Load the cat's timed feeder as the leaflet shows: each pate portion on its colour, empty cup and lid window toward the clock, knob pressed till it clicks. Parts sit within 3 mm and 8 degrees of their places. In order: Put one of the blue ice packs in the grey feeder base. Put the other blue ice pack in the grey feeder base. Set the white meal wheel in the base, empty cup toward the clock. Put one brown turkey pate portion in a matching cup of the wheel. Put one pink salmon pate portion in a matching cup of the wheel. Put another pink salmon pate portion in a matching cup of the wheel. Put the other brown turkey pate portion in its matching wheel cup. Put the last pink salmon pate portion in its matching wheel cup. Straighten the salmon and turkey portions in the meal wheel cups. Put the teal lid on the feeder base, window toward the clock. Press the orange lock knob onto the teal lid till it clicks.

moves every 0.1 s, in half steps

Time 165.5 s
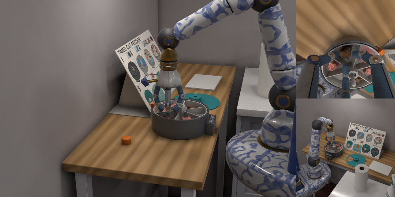C521 R514636582501600501507499600038t500473647i523513647m477513647e587540577

R501484502500502500500t500495500i504502500m496503500
R507468502t500489500i509505500m491505500
R528452504500504503500t500488500i511506500m490506500
R549444508500504507500
R562442515503508513500m496502500
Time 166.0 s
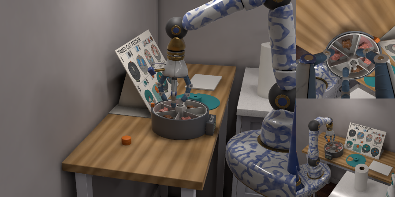C521 R521626583497600501510499599062t500461647i534519647m467519647e596537573

R559446525505514516500
R541460537505518519500
R522474546504520522500
R518486547503520523500
R519492541503518523500
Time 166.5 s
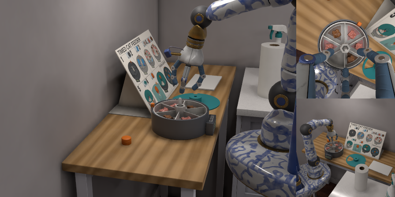C521 R529619593478597506527500596064t500460647i535520647m466520647e615536563

R519496528502512516500
R515498519503508510500
R509500508501504504500
hold
R501500502
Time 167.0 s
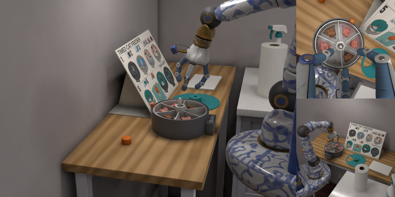C521 R531618596472595509532501595064t500460647i535520647m466520647e621537559

hold
R501500504
R504500515502502499500
R507500532503506500500
R512500559504510499500
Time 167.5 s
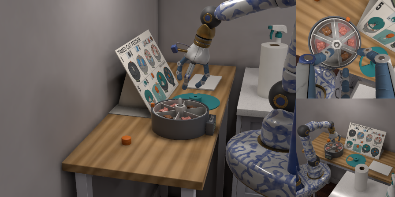C521 R532618601472595510534500594064t500460647i535520647m466520647e620537560

R515502579506512498500
R519504594508514497500
R521506600508516497500
R523506603506516498500
R522508604506516498500
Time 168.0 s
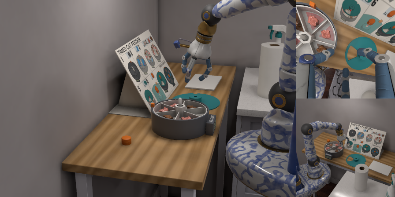C521 R538619626476595518546495589064t500460647i535520647m466520647e614536565

R523510603506516498500
R520514603505516496500
R520528598502514489500
R518544592498514484500
R515556579495512481500
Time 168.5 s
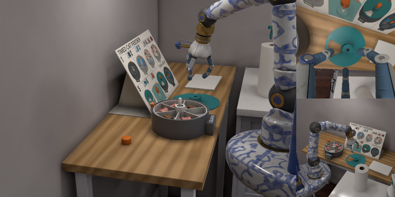C521 R544627651487597520556490582064t500460647i535520647m466520647e602537578

R510558563493510480500
R506550538495508486500
R502538516498504494500
R501518502
hold
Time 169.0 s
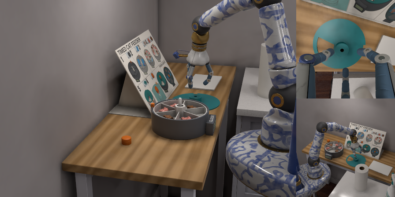C521 R545636658496598517559489580064t500460647i535520647m466520647e593540589

R500500500
hold
R500504500
R500518500
R502538499
R500560497500502500500
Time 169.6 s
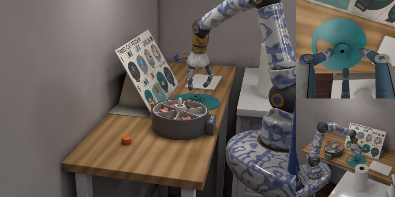C521 R545640658496598517559489580064t500460647i535520647m466520647e592541590

R500572497
R500566497498502501500
R502550499t500504500i497499500m503499500
R502528499t500509500i492496500m507496500
R500510500t500512500i489494500m510494500
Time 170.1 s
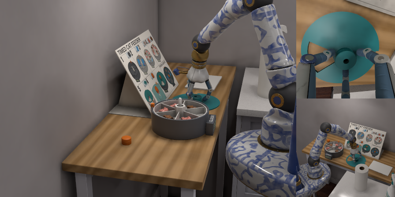C521 R545654657495599517560489579057t500464647i532519647m469518647e588544595

Rt500507498i492495498m508495498
Rt500512495i484491493m516490493
Rt500519491i475485487m525485487
R500500500t500521492i474485487m526485487
R500496500t500520492m526486487
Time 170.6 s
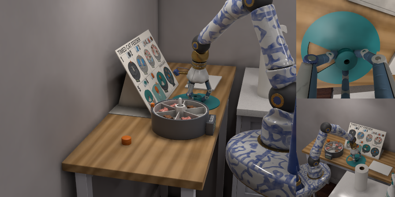C521 R546655657496599516560489579046t500470646i528515646m473515646e587544596

R500482500i474486487
R500464497
R496448485
R492440473
R488440464
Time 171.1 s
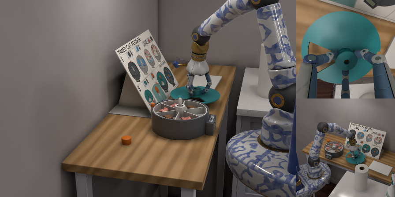C521 R544644653495598517560489579046t500470646i527516646m473515646e591541590

R487444460
R487446457500496500500
R486446453499492498500
R484448447499484498500
R482452441498474497500
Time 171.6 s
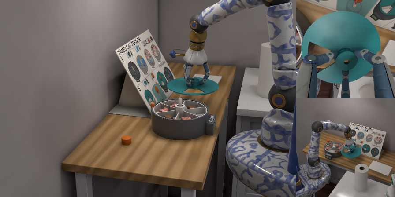C521 R540630641495599516553489584046t500470646i527516646m473515646e598538581

R482460441496466498500
R484468447496462498500
R484478452496462498500
R486482455496462498500
R487486457497462500500
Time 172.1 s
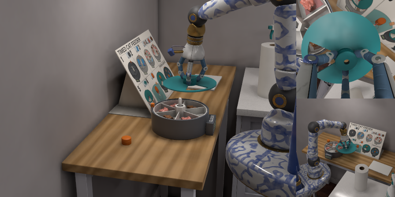C521 R536624628492599511522491597046t500470646i527516646m473515646e603537575

R488486458497462500500
R488486461499462498500m527487487
R487486460499460498500
R488486458498460501500
R488486458498462501500
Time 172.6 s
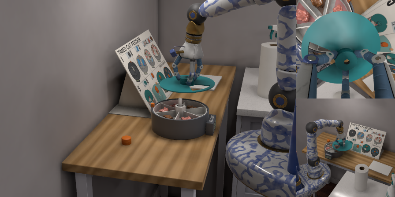C521 R533620617488599507487492599046t500470646i527515646m473516646e606536572

R487488460498462501500
R487488460498462501500
R487490457500462503500
R488494454500462503500
R485502451500462503500
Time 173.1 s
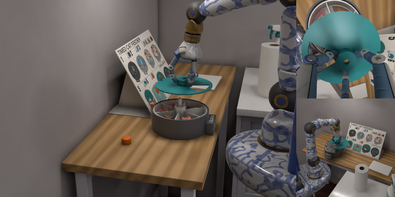C521 R529618606485599502454491588046t500470646i527515646m473516646e608536569

R484508449500462503500
R486512448500464503500
R485516451500466503500
R489518463500476503500
R495518476500486503500
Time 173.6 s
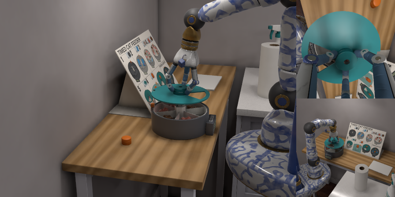C521 R525623594483599498432490572046t500470646i528515646m473516646e608536568

R497512490
R499504496500498500500
hold
hold
R501514502
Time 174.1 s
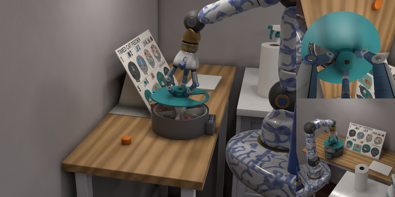C521 R525624593483598498431490571046t500470646i528515646m473516646e608536568

R502530503500500497500
R502534503
R500532500i473487487
R502528499
R500524500t500514495i479490492m521490492
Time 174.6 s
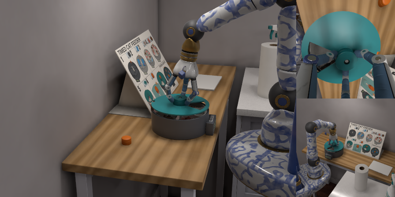C521 R525632593484599498430490571046t500470646i527516646m473516646e605536570

R500522500t500505499i493496498m507496498
R500520500t500499500i501500500m499500500
Rt500499500i501500500m499500500
Rt500499500i501500500m499501500
Rt500498500i501501500m499501500
Rt500495500i504502500m496503500
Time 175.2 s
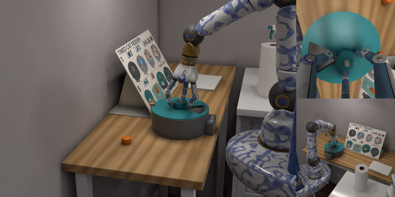C521 R525635593484599498431490571052t500467646i530517646m470517646e603536571

Rt500493500i505503500
Rt500493500i503502500
Rt500494501
R500502500
hold
R500498500t500497501
R500490500t500500501i498499500m502499500
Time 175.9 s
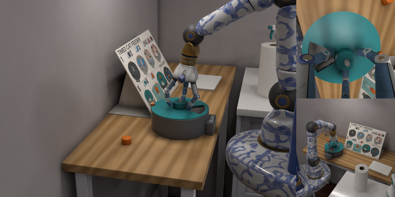C521 R525635593484599498430491571063t500460647i534519646m467519646e603536571

R500474497501500502500t500504500i496498500m504498500
R501456492502498503500t500505500i496498500
R500436470507494510500t500506500i496498500m504498500
R491428449512490516500t500505500i496498500m504498500
R465442434510484513500t500503499m502498499
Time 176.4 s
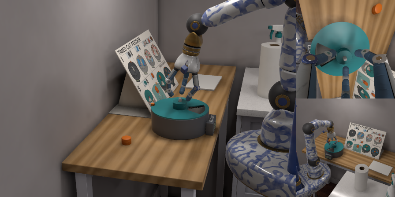C521 R525623588478598502429482568051t500466647i529517646m472517646e612536566

R431468432506480505500t500509497i489493496m511493496
R406492439502478496500t500504499i496498499m503498499
R398506442501478492500t500510497i488493495m512493496
R396522446500480490500t500497501i505503502m495503502
R397536450500482487500t500495502
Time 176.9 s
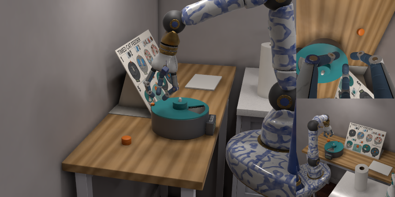C521 R502621572481598501417483553030t500475644i519511643m481511644e592538572

R403552458499486483500
R408566465498490481500t500498501
R415574471498492481500m499501501
R427574477501492484500
R453562485502494489500
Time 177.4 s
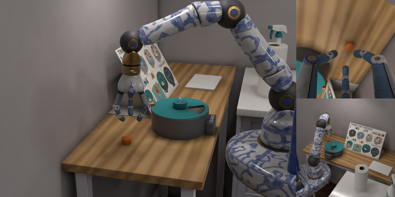C521 R480636564498600500410498544046t500469647i527515646m473516647e559554577

R480548493
R494526499
hold
R501500502500500500500
hold
R501500502
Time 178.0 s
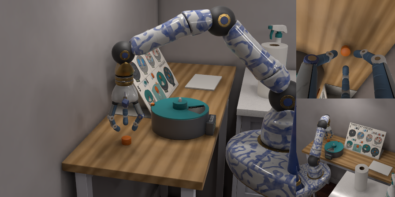C521 R477642563500600500410500543046t500469647i527515646m473516647e554558576

R500502503m501499500
R500512503t500505499i495497499m506496498
R500526503t500501500i499500500m501499500
R501540504
R501544504
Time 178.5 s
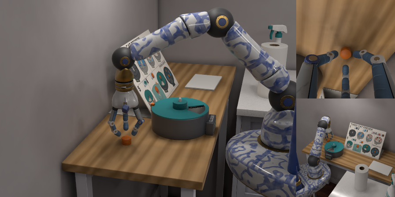C521 R477649564500600500410500543042t500471646i525515646m475514647e553559577

R501540502e490512510
R502532499t500503500i499499500m503499500
R500520500t500508500i494496500m508496500
R500508500t500512500i491494500m510494500
Rt500505500i491495500m505497500
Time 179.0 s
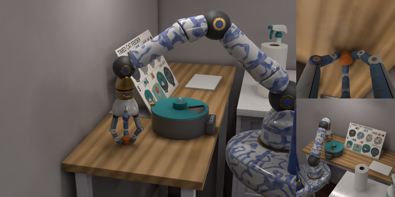C521 R477655564500600500410500543030t500478647i521512647m481512648e551562578

Ri499499500m502499499
Rt500516491i480489488m521488487
Rt500531481i464479472m537478470
R500498500t500539472i456474456m545474455
R502482499t500537473i457474457m544475456
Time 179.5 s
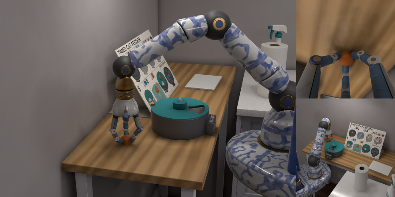C521 R477654564500600500410500543026t500480645i519512646m482510646e551562578

R506462501m543475457
R524440509499502506500t500536474
R545426516500504510500
R561416521500506513500
R569416525498508514500
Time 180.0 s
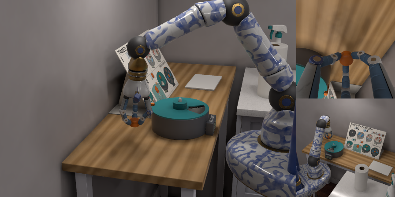C521 R487637567492600500412493546026t500480645i520512646m482511646e565550578

R575422533498510514500
R580428542498512511500
R580444555499516506500
R581458567501520502500
R580468572500522497500
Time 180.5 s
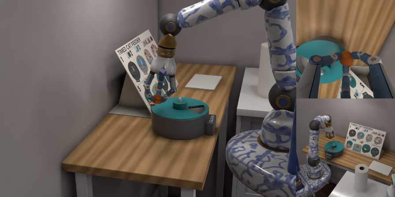C521 R507623580484599501420486558026t500480645i520512646m483511646e592538574

R580474572500524493500
R575486566498520484500
R567494555496516475500
R548504536496512478500
R529510521498506484500
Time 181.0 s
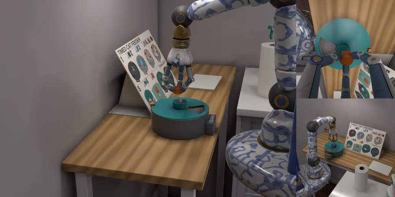C521 R524620592498600500428498569026t500480645i520512646m483511646e601537572

R514508509
R504504505
R501500502t500535475i456474456m543475457
hold
R500500500500502500500
R500512500
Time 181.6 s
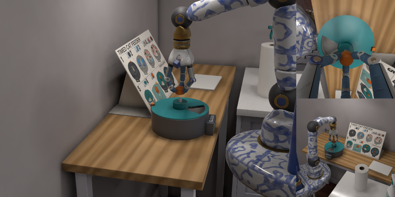C521 R525621593500600500428500570026t500480645i519512646m482511646e600537572

R503522500501504502500
R503524500
R502520499
R498518501
R498518501
